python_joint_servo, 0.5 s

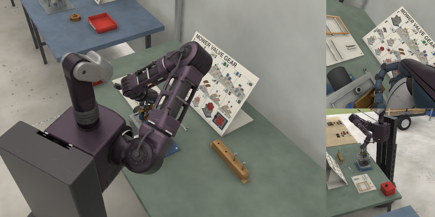R joints 124 7 -121 129 71 -72 134, 397 26 187, -1 1 -100, 99 -16 -1, 0, tips 13 28 90, 22 44 91, 6 38 53, -8 36 47, -18 35 43. Torso joints 655. Base. Camera -376 -467 1080, 62 34 -70, 49 -87 1
arm.servo_j([2.167, 0.118, -2.116, 2.254, 1.233, -1.256, 2.339])
arm.gripper.move(0.000)
arm.move_thumb(0.013, 0.028, 0.090)
arm.move_index(0.022, 0.044, 0.091)
arm.move_middle(0.006, 0.038, 0.053)
arm.move_ring(-0.008, 0.036, 0.047)
arm.move_little(-0.018, 0.035, 0.043)
torso.move(0.655)
base.move(0.000, 0.000, 0.000)

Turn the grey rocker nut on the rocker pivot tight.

arm.servo_j([2.225, -0.170, -2.191, 1.851, 1.967, -1.427, 2.870])
arm.gripper.move(0.001)
arm.move_thumb(0.016, 0.038, 0.087)
arm.move_index(0.018, 0.037, 0.087)
arm.move_little(-0.018, 0.034, 0.043)
torso.move(0.654)
